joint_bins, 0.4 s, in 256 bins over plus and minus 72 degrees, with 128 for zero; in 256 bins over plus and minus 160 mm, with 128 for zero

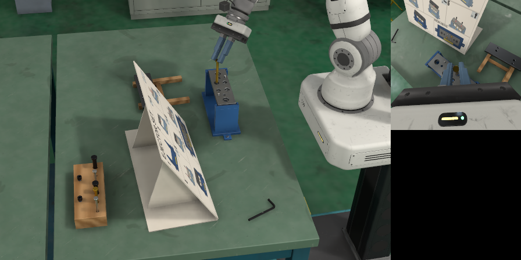R joints 54 22 132 61 50 35, 399 -209 1048, 51 44 -74, 65 -76 0, 13. Torso joints 601. Base. Camera 807 1393 2195, -16 -74 -66, -98 20 1

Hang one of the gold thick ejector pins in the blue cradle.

128 134 128 132 125 121 0 128 128 128 128
